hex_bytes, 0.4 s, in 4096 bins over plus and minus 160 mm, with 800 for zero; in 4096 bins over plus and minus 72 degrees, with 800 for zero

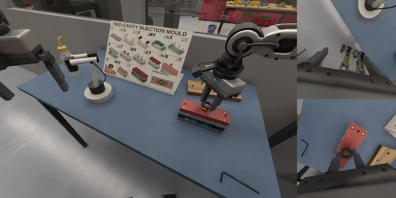R 211 303 279, -1 100 0, -31 0 95, 37. L -269 183 212, 0 100 0, 97 0 26, 110. Base. Camera 1254, 0 71 70, 100 0 0

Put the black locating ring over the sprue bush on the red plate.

7F57FE8917F77EE800C16800800800800800800000800800800
